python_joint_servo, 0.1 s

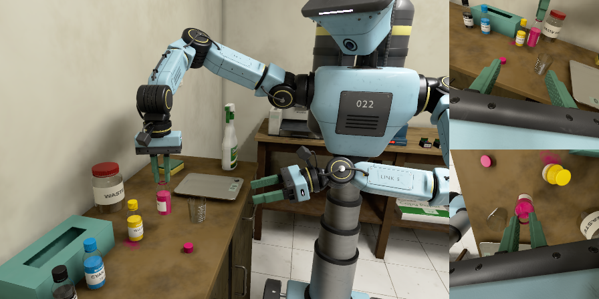R joints -23 119 1 94 118 -66 -12, 386 -522 160, -1 1 -100, 29 -96 -1, 17. L joints 61 2 -88 95 24 -23 38, 364 -272 139, 21 -94 -26, -98 -22 0, 72. Torso joints 329. Camera 1060 -183 500, -91 -23 -33, -24 97 0
right.servo_j([-0.405, 2.077, 0.016, 1.647, 2.059, -1.149, -0.214])
right.gripper.move(0.017)
left.servo_j([1.064, 0.041, -1.536, 1.665, 0.421, -0.404, 0.669])
left.gripper.move(0.072)
torso.move(0.329)

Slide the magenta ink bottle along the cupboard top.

right.servo_j([-0.408, 2.019, -0.015, 1.510, 2.049, -1.181, -0.358])
right.gripper.move(0.001)
left.servo_j([1.066, 0.042, -1.537, 1.665, 0.424, -0.402, 0.668])
